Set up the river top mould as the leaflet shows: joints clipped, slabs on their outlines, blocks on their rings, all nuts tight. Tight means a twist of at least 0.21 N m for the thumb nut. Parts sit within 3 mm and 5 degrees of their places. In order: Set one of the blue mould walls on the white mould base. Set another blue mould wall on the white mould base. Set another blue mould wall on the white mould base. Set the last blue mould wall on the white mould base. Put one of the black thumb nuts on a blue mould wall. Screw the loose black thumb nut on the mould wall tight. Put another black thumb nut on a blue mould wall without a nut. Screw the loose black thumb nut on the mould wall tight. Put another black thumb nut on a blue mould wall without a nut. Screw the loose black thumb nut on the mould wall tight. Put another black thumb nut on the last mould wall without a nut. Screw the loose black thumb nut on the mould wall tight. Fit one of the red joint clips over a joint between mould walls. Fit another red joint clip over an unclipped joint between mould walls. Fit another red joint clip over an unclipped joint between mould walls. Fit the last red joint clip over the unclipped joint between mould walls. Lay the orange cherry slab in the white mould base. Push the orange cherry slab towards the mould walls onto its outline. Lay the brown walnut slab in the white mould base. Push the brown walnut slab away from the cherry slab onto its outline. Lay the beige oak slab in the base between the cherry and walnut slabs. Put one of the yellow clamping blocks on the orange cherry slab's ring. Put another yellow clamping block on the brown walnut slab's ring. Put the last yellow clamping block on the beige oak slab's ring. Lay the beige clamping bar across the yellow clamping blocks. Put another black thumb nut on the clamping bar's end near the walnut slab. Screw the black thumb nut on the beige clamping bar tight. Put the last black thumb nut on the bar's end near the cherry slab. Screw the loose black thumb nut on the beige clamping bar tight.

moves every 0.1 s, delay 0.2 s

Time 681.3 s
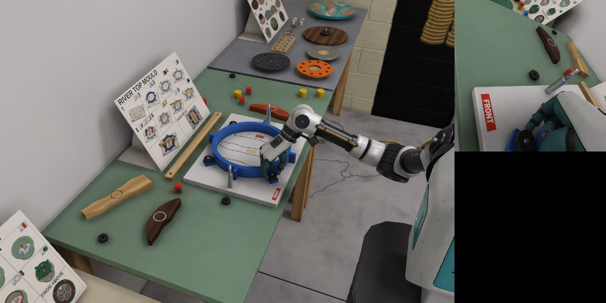C538 R535728515500600500407500462017t507525625i523568626m507545570r490542561l479541556e622692483

Rt496509499i504491499
Rt505512499i496489498
Rt510513498i493487496
Rt511508500i493489497
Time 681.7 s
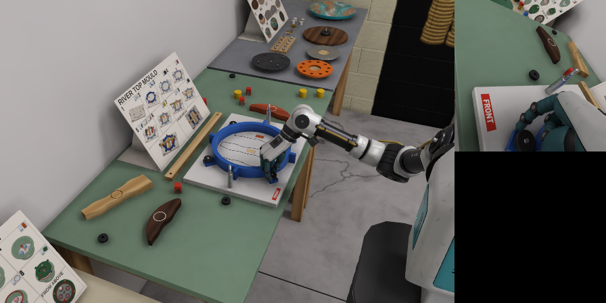C538 R535728515500600500407500462004t500534625i530561626m507545570r490542561l479541556e622692483

Rt511508500
Rt512508499i494490496
Rt512508498i493490496
Rt513509497i493490495
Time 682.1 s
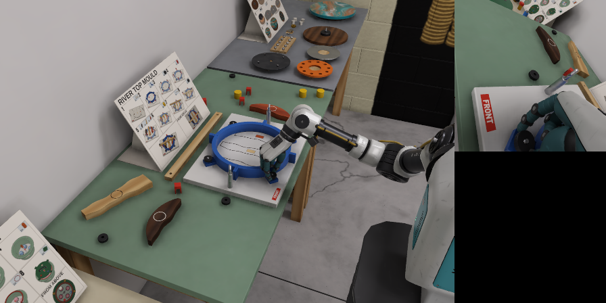C538 R535728515500600500407500462006t502532625i528562626m507545570r490542561l479541556e622692483

Rt513510497i493489496
Rt513511497i494488496
Ri494487496
Rt509513496
